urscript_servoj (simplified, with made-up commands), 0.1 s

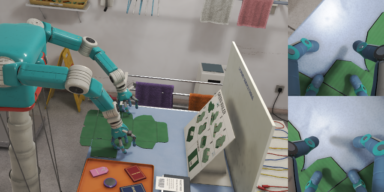R joints 94 35 -128 85 72 -34 -88, 558 -216 25, 38 -5 -92, -92 9 -39, 65, tips 0 -42 123, 41 0 123, 0 37 122, -41 0 123. L joints 65 30 -75 73 53 -64 -123, 582 134 26, 38 -3 -92, 92 -11 38, 66, tips 0 41 124, 41 0 123, 0 -38 123, -42 0 123. Torso joints 559. Base. Camera 481 -1591 1087, 9 87 -49, 99 -5 9
right: servoj([1.6421, 0.6077, -2.2384, 1.4888, 1.2566, -0.5907, -1.5314])
right: rq_move(123)
right: set_thumb([0.000, -0.042, 0.123])
right: set_index([0.041, 0.000, 0.123])
right: set_middle([0.000, 0.037, 0.122])
right: set_ring([-0.041, 0.000, 0.123])
left: servoj([1.1278, 0.5190, -1.3058, 1.2812, 0.9298, -1.1155, -2.1551])
left: rq_move(122)
left: set_thumb([0.000, 0.041, 0.124])
left: set_index([0.041, 0.000, 0.123])
left: set_middle([0.000, -0.038, 0.123])
left: set_ring([-0.042, 0.000, 0.123])
set_torso([0.559])
set_base([0.000, 0.000, 0.0000])

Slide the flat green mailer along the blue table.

right: servoj([1.6503, 0.6299, -2.2417, 1.5788, 1.1611, -0.6140, -1.4214])
right: rq_move(108)
right: set_index([0.042, 0.000, 0.123])
right: set_middle([0.000, 0.045, 0.123])
right: set_ring([-0.042, 0.000, 0.123])
left: servoj([1.1145, 0.5353, -1.3115, 1.3371, 0.9090, -1.1292, -2.1145])
left: rq_move(106)
left: set_middle([0.000, -0.045, 0.124])
set_base([0.000, 0.000, 0.0001])
